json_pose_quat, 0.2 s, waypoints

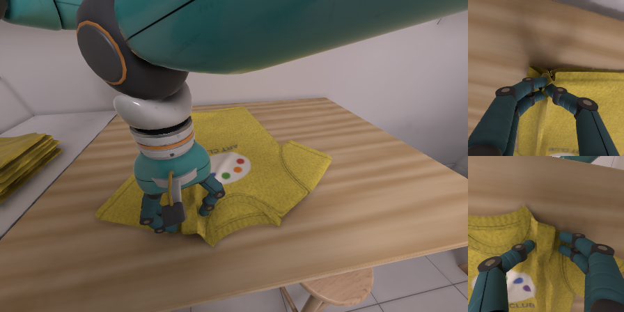R 249 194 17, -3 2 -100, -82 57 3, 37, tips 0 -26 144, 12 28 146, -12 27 145. L 497 518 43, -2 1 -100, 82 -57 -2, 0, tips 0 6 142, 12 -6 144, -12 -6 144. Base. Head 35 40. Camera 178 49 266, 63 44 -64, 58 -82 0
{"right": {"position": [0.249, 0.194, 0.017], "rotation": [0.009, 0.461, -0.887, -0.013], "gripper": 0.037, "thumb": [0.000, -0.026, 0.144], "index": [0.012, 0.028, 0.146], "middle": [-0.012, 0.027, 0.145]}, "left": {"position": [0.497, 0.518, 0.043], "rotation": [0.010, -0.887, -0.461, 0.004], "gripper": 0.000, "thumb": [0.000, 0.006, 0.142], "index": [0.012, -0.006, 0.144], "middle": [-0.012, -0.006, 0.144]}, "base": [0.000, 0.000, 0.000], "head": [0.613, 0.696]}

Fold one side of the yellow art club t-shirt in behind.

{"right": {"position": [0.248, 0.194, 0.015], "rotation": [0.011, 0.461, -0.887, -0.016], "gripper": 0.050, "thumb": [0.000, -0.034, 0.146], "index": [0.012, 0.033, 0.146], "middle": [-0.012, 0.033, 0.146]}, "left": {"thumb": [0.000, -0.010, 0.133], "index": [0.012, 0.007, 0.138], "middle": [-0.012, 0.008, 0.137]}}
